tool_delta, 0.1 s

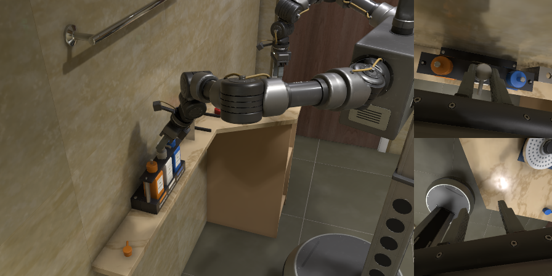R 303 731 1593, 0 100 0, -12 0 99, 52. L -147 750 1101, -50 85 18, 35 0 94, 25. Base. Camera 1743, 0 55 84, 100 0 0

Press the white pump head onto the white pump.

R500500500500500500485 L501500500500500500512 B500500500
